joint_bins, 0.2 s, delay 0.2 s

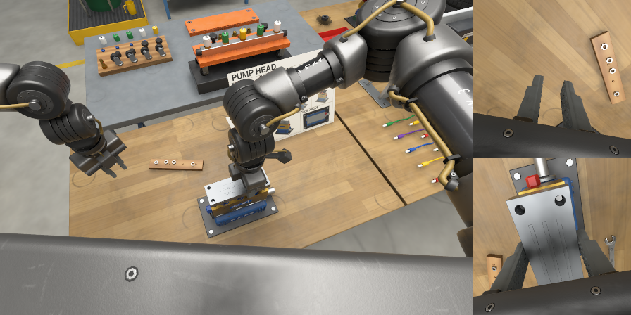R joints 91 -3 -113 114 -68 -8 92, 362 -11 181, 0 0 -100, -92 -39 0, 58. L joints 96 56 -121 126 -66 -13 30, 384 359 184, 0 0 -100, 80 -60 0, 23. Torso joints 872. Base. Head 3 60. Camera 117 4 751, 50 2 -87, 5 -100 0

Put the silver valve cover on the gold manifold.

126 128 127 127 129 126 127 111 128 128 128 128 128 128 128 54 128 128 128 128 128 128
